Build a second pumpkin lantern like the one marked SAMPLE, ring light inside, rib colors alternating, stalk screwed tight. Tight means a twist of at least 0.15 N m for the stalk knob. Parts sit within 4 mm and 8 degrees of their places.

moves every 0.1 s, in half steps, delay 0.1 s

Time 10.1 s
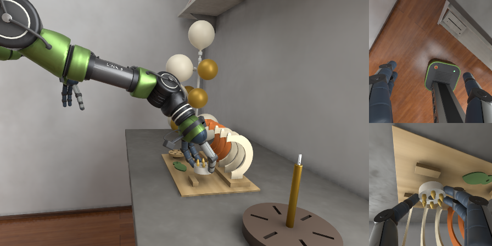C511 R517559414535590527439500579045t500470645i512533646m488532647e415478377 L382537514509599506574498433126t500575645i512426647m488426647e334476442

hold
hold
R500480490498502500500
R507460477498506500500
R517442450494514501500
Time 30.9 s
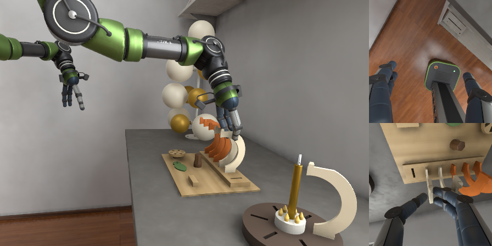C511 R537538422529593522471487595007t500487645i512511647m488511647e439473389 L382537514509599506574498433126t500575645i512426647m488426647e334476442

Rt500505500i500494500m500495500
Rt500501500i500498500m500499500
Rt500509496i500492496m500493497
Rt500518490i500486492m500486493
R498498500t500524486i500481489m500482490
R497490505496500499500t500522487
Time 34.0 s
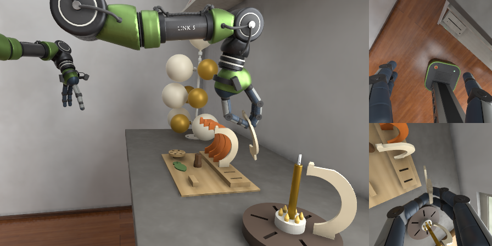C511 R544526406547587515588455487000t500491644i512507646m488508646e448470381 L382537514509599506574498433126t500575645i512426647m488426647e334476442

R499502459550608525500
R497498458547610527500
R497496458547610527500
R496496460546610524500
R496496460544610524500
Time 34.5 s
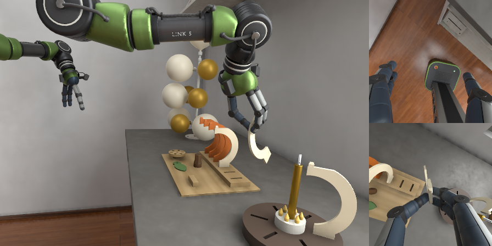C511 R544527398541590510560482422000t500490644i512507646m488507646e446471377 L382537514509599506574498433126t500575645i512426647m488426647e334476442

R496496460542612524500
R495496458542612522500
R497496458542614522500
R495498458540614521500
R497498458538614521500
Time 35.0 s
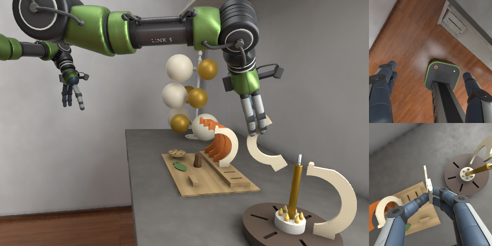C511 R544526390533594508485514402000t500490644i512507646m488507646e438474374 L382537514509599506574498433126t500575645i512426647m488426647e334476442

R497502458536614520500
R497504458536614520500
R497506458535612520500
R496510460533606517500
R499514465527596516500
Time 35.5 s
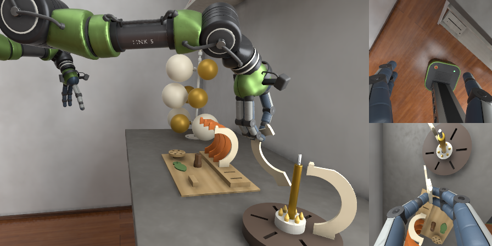C511 R543528380523597510414526455000t500490644i512507646m488507646e429476374 L382537514509599506574498433126t500575645i512426647m488426647e334476442

R497524475520574513500
R500530484514550509500
R498526491507528504500
hold
hold
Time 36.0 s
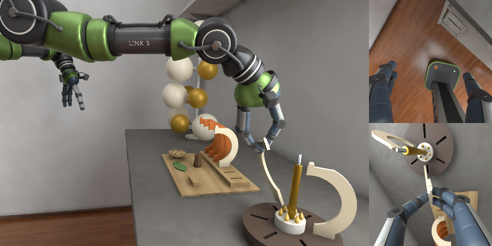C511 R543533377521597512403523490000t500490644i512507646m488507646e428476374 L382537514509599506574498433126t500575645i512426647m488426647e334476442

hold
hold
R496504499500502500500
R494510499
R494510501
R494508501
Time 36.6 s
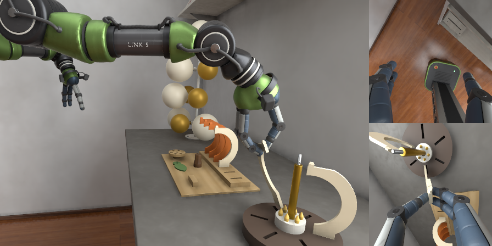C511 R543534377522597512403523492000t500490644i512507646m488507646e428476374 L382537514509599506574498433126t500575645i512426647m488426647e334476442

R493504503
R491502504
R493500505500500502500
R497498505501500506500
R513496505500500516500
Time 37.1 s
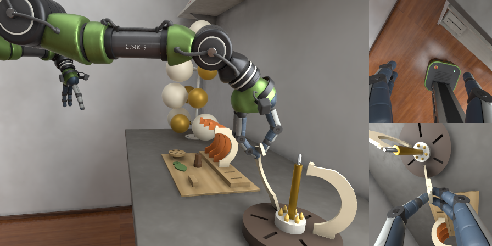C511 R542535377521597512403522492000t500490644i512507646m488507646e427476374 L382537514509599506574498433126t500575645i512426647m488426647e334476442

R530494503500500529500
R544492497502500537500
R550492488507498541500
R547494473518498539500
R541496462527498535500
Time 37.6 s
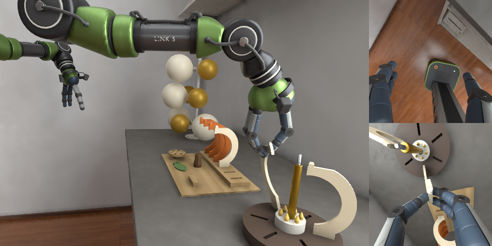C511 R549535377500599514400501492000t500491644i512507646m488508646e448470372 L382537514509599506574498433126t500575645i512426647m488426647e334476442

R530498457531498525500
R521500460531498515500
R510500472
R503498484512500503500
R499498496
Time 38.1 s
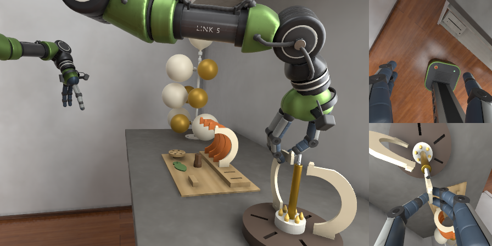C511 R554535370485594532401488490000t500490644i512507646m488507646e462462366 L382536514509599506574498433126t500575645i512426647m488426647e334476442

hold
hold
hold
R496502499m500481490
R494506499
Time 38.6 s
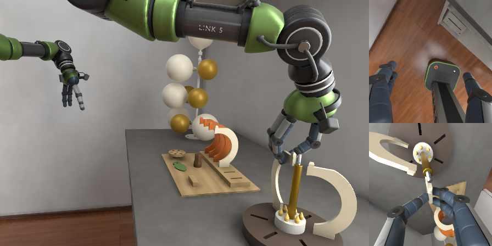C511 R554535370485593533401488490000t500490644i512507646m488507646e462462365 L382537514509599506574498433126t500575645i512426647m488426647e334476442

R492510500
R490510500
R490508500
R490504500t500515493i500485493m500485493
Rt500505498i500495498m500495498
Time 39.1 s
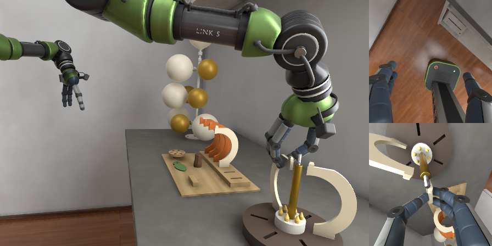C511 R553538370485593533401488490000t500490644i512507646m488508646e461463365 L382537514509599506574498433126t500575645i512426647m488426647e334476442

Rt500499500i500501500m500501500
Rt500498500i500502500m500502500
Rt500497500i500503500m500503500
Rt500496500i500504500m500504500
Rt500495500i500506500m500506500
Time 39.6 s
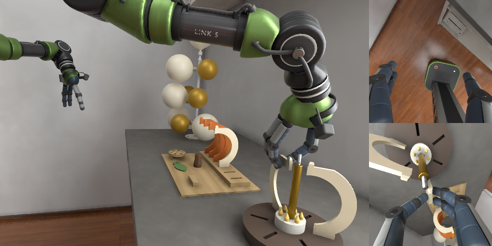C511 R553538370485593533401488490007t500486645i512510647m488511647e461463365 L382537514509599506574498433126t500575645i512426647m488426647e334476442

Rt500495501
Rt500499501m500503500
hold
Rt500501500
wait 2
R496474499
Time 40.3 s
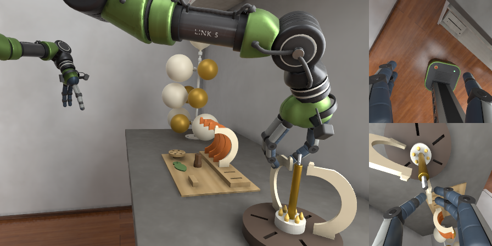C511 R553538370485593533401488490014t500484645i512515647m488515647e461463365 L382537514509599506574498433126t500575645i512426647m488426647e334476442

R493452505498498498500
R484438527494486482500
R473440558487468466500t500498500i500502500m500502500
R461456592479446448500
R454474617473428437500
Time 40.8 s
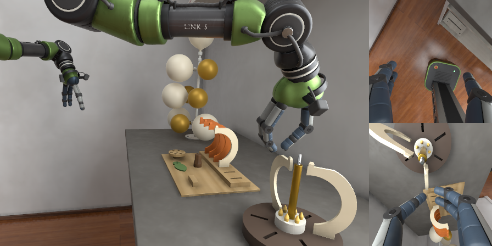C511 R550528377495597526403502476017t500482645i512516647m488516647e450469370 L382536514509599506574498433126t500575645i512426647m488426647e334476442

R450486632469414436500
R451492639466404441500
R455494642465396453500
R458496644463392463500
R462496645462388475500
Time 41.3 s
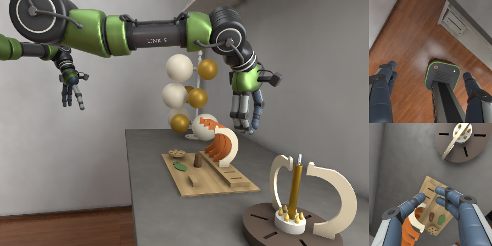C511 R542527401520597509438520424018t500482645i512517647m488517647e434475376 L382537514509599506574498433126t500575645i512426647m488426647e334476442

R465496642463388484500
R467494632463394492500
R470498616466406499500
R478506589473428502500
R485518560481452502500
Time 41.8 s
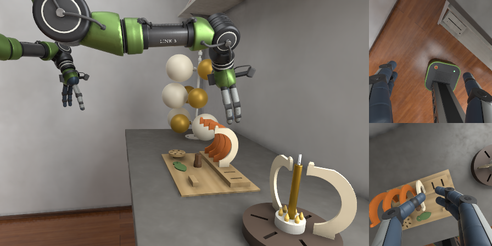C511 R536526428526596501507499400018t500482645i512517647m488517647e439473383 L382537514509599506574498433126t500575645i512426647m488426647e334476442

R491516531491474502500
R493510513
hold
R498500500500498500500
hold
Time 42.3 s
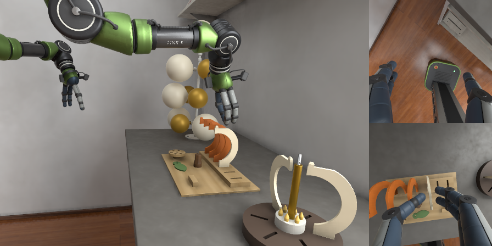C511 R534529433525597499523493403018t500482645i512517647m488517647e443471387 L382537514509599506574498433126t500575645i512426647m488426647e334476442

hold
hold
hold
R498516500500502500500
R498534498
R498544500
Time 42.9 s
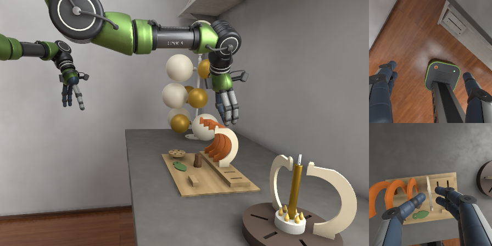C511 R534530433525597499523493403018t500482645i512517647m488517647e443471387 L382537514509599506574498433126t500575645i512426647m488426647e334476442

R498540500500502500500
R498530500
R498520500
hold
hold
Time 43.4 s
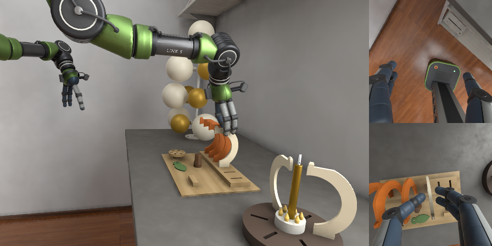C511 R534538433525597498522493403018t500482645i512517647m488517647e444471387 L382537514509599506574498433126t500575645i512426647m488426647e334476442

hold
Rt500504500i500495500m500495500
Rt500505500
Rt500505500i500494500m500494500
Rt500505500i500494500m500494500
Rt500505500i500494500m500494500
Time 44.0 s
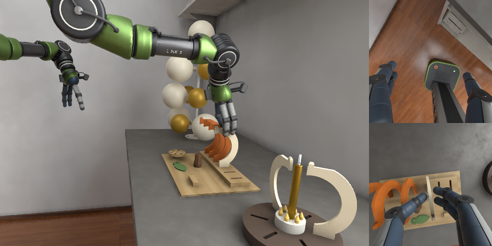C511 R534538433525597499522493403010t500486645i512513647m488513647e444471387 L382537514509599506574498433126t500575645i512426647m488426647e334476442

Rt500505500i500494500m500494500
Rt500501500i500497500m500497500
Rt500509495i500493496m500493496
Rt500518491i500486493m500487493
Rt500524486i500482490m500482490
R498496502
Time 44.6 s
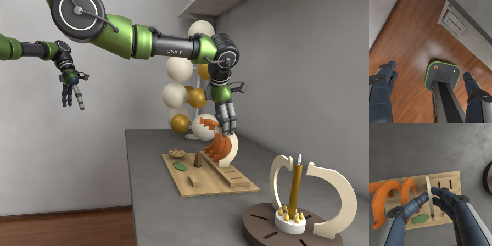C511 R534538433525597499522493403001t500490645i512508647m488508646e444471387 L382537514509599506574498433126t500575645i512426647m488426647e334476442

R497490505496498499500t500522488i500482491m500482491
R496482509492498498500
R496470507
R495462505
R496458501
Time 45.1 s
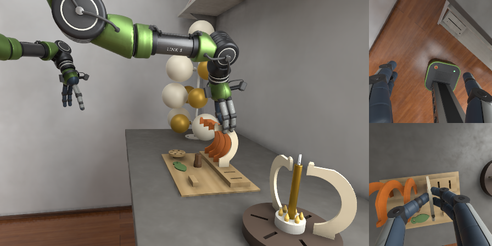C511 R534536435526597496523490403000t500491644i512508646m488508646e444471388 L382537514509599506574498433126t500575645i512426647m488426647e334476442

R498462500
R498472500
hold
hold
hold
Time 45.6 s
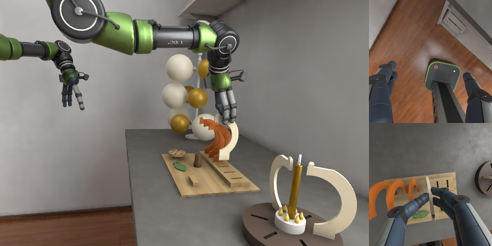C511 R534529435526597495523489403000t500491644i512508646m488508646e443471388 L382537514509599506574498433126t500575645i512426647m488426647e334476442

hold
R496482489498490498500
R495468476495476495500
R491462455490454490500
R489468436485432484500
R487478417478414481500
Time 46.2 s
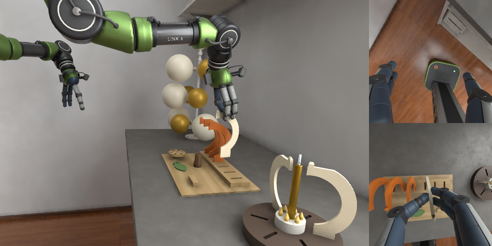C511 R533525431530595497538485409000t500491644i512508646m488508646e442472386 L382537514509599506574498433126t500575645i512426647m488426647e334476442

R484490406471402475500
R481502400463398471500
R479510399459398471500
R477516399453398473500
R477518399448400476500
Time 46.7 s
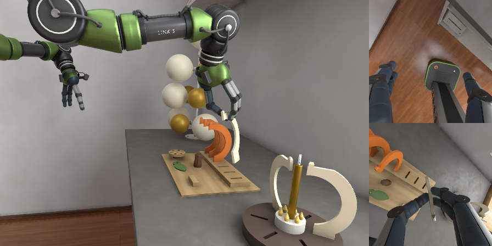C511 R531524412548588503580458457000t500491644i512508646m488508646e434475381 L382537514509599506574498433126t500575645i512426647m488426647e334476442

R477516401442400483500
R478512403439402489500
R480506405435402498500
R481502408433404506500
R485496411433404514500
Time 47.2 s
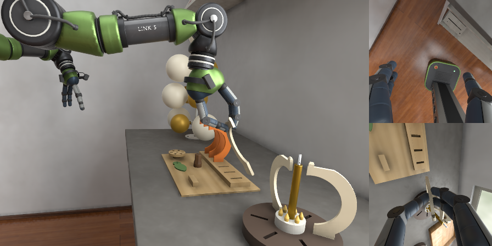C511 R528526394554584506580447528000t500491644i512508646m488508646e427476379 L382537514509599506574498433126t500575645i512426647m488426647e334476442

R488494413434406520500
R494492417437404525500
R497490420440404530500
R503492421444404533500
R509494420447402535500
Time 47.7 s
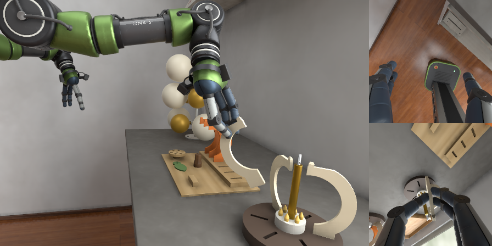C511 R526526377540592501542481589000t500491644i512508646m488508646e426477378 L382537514509599506574498433126t500575645i512426647m488426647e334476442

R518500420449400536500
R525506422453400537500
R528516426460406534500t500521489i500481490
R529522435466418532500
R521532449476438523500
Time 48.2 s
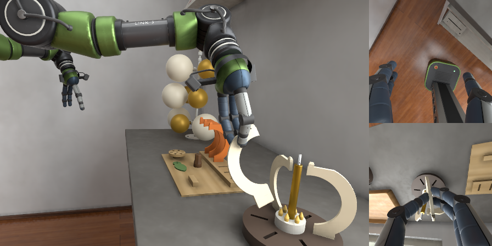C511 R529527361518598489475516596000t500491644i512508646m488508646e428476377 L382537514509599506574498433126t500575645i512426647m488426647e334476442

R516536467484458515500
R508528483
R504516493
hold
R498500500
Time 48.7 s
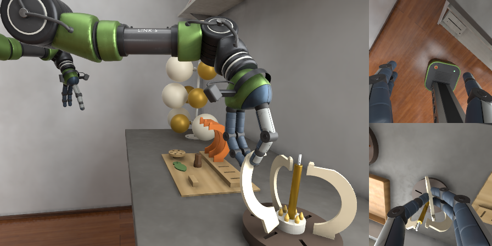C511 R532533354511598482446521582000t500491644i512508646m488508646e430476376 L382537514509599506574498433126t500575645i512426647m488426647e334476442

hold
hold
R498504502500498498500
R497510503
R495512503
R493510503500500498500
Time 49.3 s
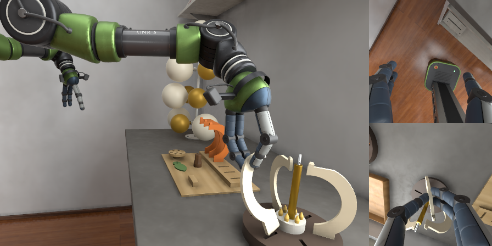C511 R532534354512598482445521581000t500491644i512508646m488508646e430476376 L382537514509599506574498433126t500575645i512426647m488426647e334476442

R491506502
R489504502
R490500500502500500500
R493498496503500503500
R501496484512500509500
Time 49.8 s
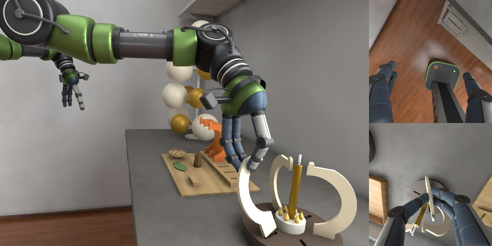C511 R531535354512598483446521581000t500491644i512508646m488508646e428476376 L382537514509599506574498433126t500575645i512426647m488426647e334476442

R514494474521500515500
R528492467527500524500
R540492468528502533500
R551496474520502539500
R555498483511502541500
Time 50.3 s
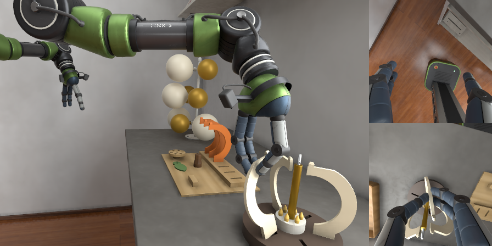C511 R535535350498600497445501583000t500491644i512508646m488508646e438474373 L382537514509599506574498433126t500575645i512426647m488426647e334476442

R550500497502502539500
R542500505495502534500
R525498508t500520489m500481490
R511496505495500511500
hold
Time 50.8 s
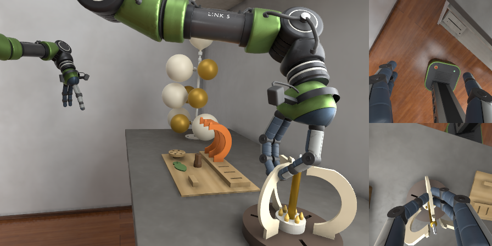C511 R544536349474596498447487584000t500491644i512507646m488508646e465461371 L382537514509599506574498433126t500575645i512426647m488426647e334476442

hold
hold
hold
R500502500
R500508500
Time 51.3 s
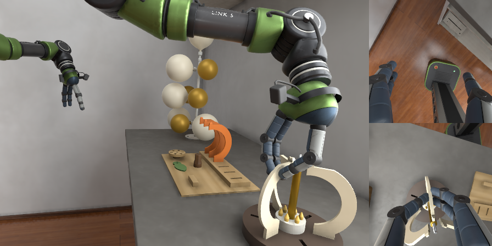C511 R544535349473596498447487584000t500491644i512508646m488508646e466460371 L382536514509599506574498433126t500575645i512426647m488426647e334476442

R501510496
R501510494
R501506494
R499502494t500515493i500485493m500486493
R499500496t500505498i500495498m500495498
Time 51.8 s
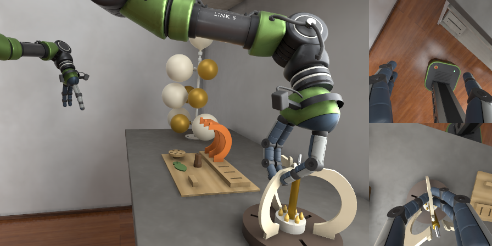C511 R545538349473596498447487584000t500491644i512507646m488508646e467459371 L382537514509599506574498433126t500575645i512426647m488426647e334476442

Rt500499500i500501500m500501500
Rt500498500i500502500m500502500
Rt500497500i500503500m500503500
Rt500496500i500504500m500504500
R498498500t500495500i500506500m500506500
Rt500497500m500504500
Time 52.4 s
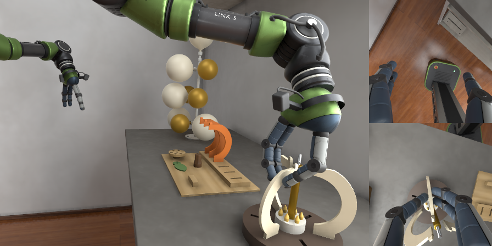C511 R545538348473596498447487584008t500486645i512511647m488512646e468459371 L382537514509599506574498433126t500575645i512426647m488426647e334476442

Rm500503500
Rt500500501
hold
hold
R498476500
R497454503499500496500
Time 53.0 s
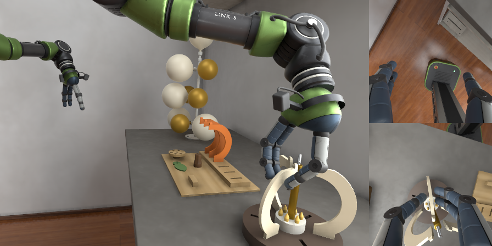C511 R545538348473596498447487584015t500484646i512516647m488515647e468459371 L382537514509599506574498433126t500575645i512426647m488426647e334476442

R492436525499502485500
R486434554502506474500t500498500i500501500m500501500
R475448595503510460500
R468466628505512450500
R465480650508514446500m500501500
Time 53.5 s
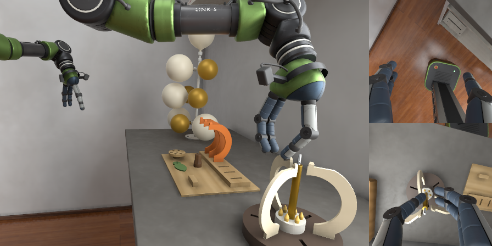C511 R543527361493600499449497586017t500482646i512516647m488516647e452468376 L382537514509599506574498433126t500575645i512426647m488426647e334476442

R466488656511514449500
R469492659513514458500
R471494660514512466500
R473494658516512475500
R475496658516512481500
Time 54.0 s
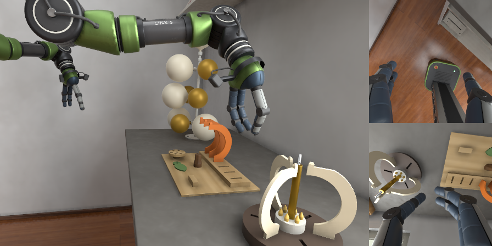C511 R538525393522597506458504591018t500482646i512517647m488517647e435474382 L382537514509599506574498433126t500575645i512426647m488426647e334476442

R475496658517512487500
R477496659518512492500
R477498659517512496500
R478502655517510498500
R478504645516510500500
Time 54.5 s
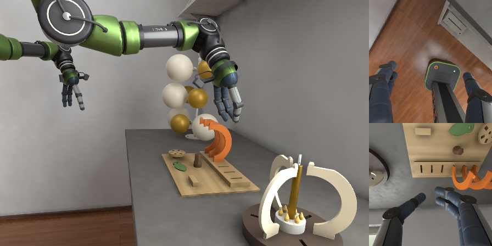C511 R534524423529595514466497594018t500482646i512517647m488517647e436474388 L382537514509599506574498433126t500575645i512426647m488426647e334476442

R478510626514508501500
R483520595512506503500
R489526561508504502500
R493522531
hold
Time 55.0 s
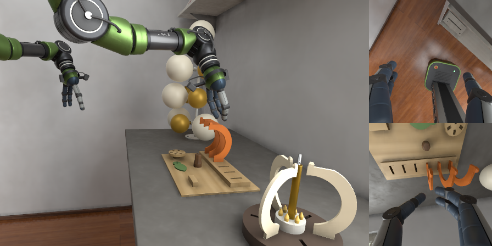C511 R531528444530594520470489595018t500482646i512517647m488517647e440470397 L382537514509599506574498433126t500575645i512426647m488426647e334476442

hold
hold
hold
R496518499
R496536499
R496544499
